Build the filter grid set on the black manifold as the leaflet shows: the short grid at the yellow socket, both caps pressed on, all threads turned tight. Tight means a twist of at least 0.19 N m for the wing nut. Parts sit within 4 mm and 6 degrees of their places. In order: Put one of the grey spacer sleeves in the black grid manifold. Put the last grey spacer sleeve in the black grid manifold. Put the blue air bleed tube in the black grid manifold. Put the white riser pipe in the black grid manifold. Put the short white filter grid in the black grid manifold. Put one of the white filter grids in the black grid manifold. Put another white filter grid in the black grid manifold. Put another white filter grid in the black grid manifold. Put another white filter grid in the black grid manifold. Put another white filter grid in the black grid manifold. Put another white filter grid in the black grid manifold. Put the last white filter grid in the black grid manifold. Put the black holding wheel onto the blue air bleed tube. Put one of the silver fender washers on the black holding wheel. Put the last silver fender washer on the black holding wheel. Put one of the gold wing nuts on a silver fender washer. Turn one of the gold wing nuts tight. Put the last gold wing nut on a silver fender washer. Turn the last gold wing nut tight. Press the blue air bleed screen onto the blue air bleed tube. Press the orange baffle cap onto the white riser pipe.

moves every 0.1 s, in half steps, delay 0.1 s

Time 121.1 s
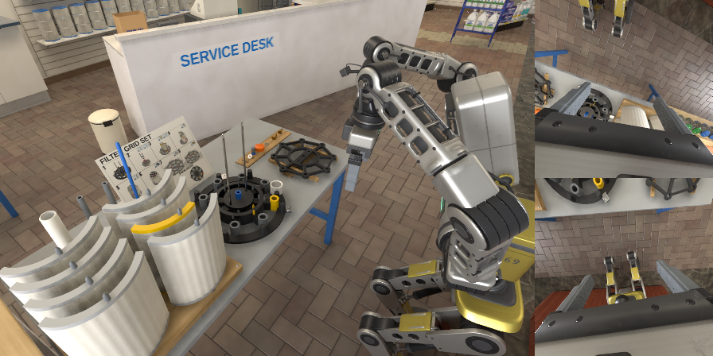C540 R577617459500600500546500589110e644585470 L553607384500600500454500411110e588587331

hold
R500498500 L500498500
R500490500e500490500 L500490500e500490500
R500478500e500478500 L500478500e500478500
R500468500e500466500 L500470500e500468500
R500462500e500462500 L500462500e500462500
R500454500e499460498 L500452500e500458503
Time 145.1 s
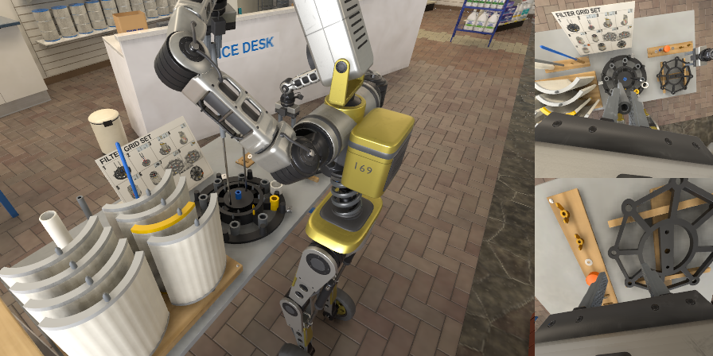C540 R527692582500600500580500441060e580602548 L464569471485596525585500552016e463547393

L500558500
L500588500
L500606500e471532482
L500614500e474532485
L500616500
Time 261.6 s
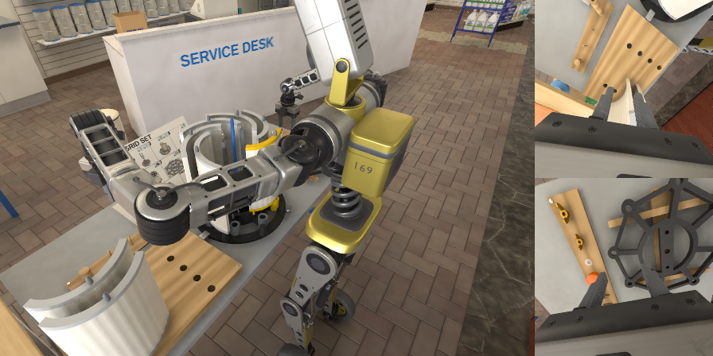C540 R528692582500600500580500441060e580602548 L407633388500600500595500468036e458592339

L427508412500528500500e496496505
L426508415500526503500e490492513
L429506418500526503500e482492523
L438506427498524501503e478492531
L452504446498518501500e483492530
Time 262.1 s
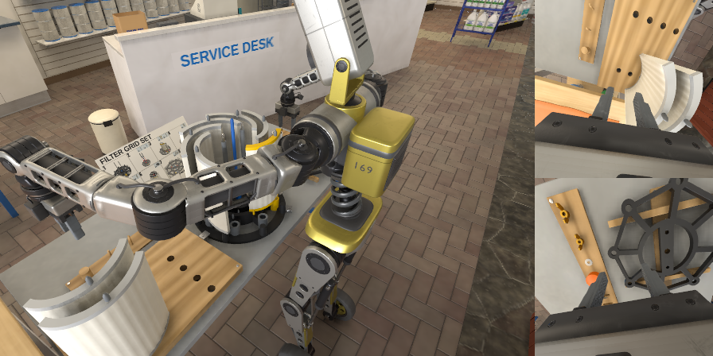C540 R527693582500600500580500441060e580602548 L388635364501600501584500446036e456591341

L469502468498510501500
L486498488500504503500
hold
L498500501
hold
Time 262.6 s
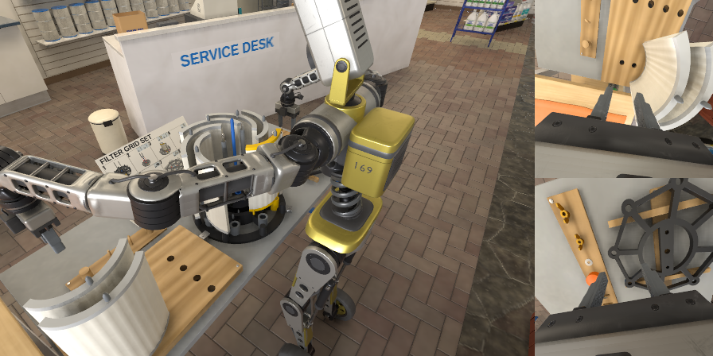C540 R528692582500600500580500441060e580602548 L383635358500600501580500440039e453590346

hold
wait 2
B497500500
B487500500
B472500500
B458500500
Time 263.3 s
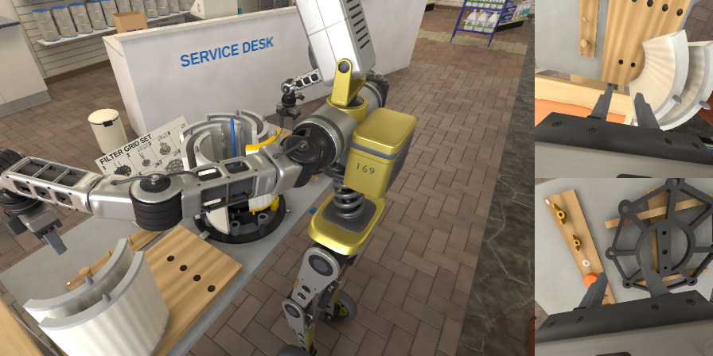C540 R529693581500600500580499441060e582602547 L384636357500600500580500440039e455590345

B450500500
B450500501
B457500501
B470500500
B487500500
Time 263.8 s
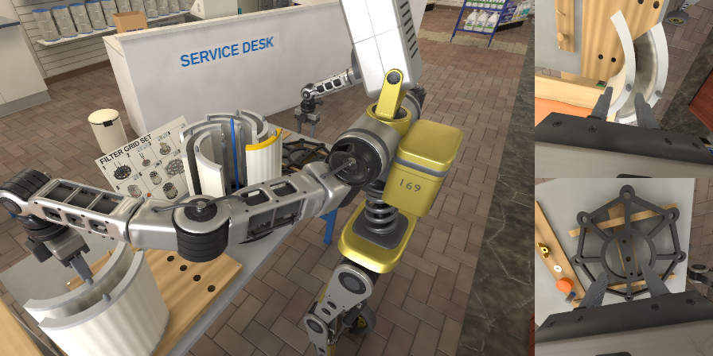C540 R551692564500600500581500441060e602602532 L406635340500600501580501440039e475590330

hold
hold
hold
hold
hold
